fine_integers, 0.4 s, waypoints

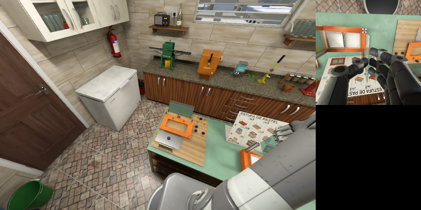R 494 -372 375, 1 13 -99, 9 99 13, 0, tips 0 -11 176, 30 10 178, 0 10 178, -30 10 178. Base. Camera 16 184 934, 66 24 -72, 34 -94 0
49440,-37187,37468,1368,31255,2095,0,0,-1135,17551,3034,987,17778,0,966,17802,-3035,952,17781,0,0,0

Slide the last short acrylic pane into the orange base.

49389,-37174,36697,1371,31249,1970,0,0,1446,16108,3034,-413,17078,0,-514,17118,-3034,-465,17187,0,-1,1
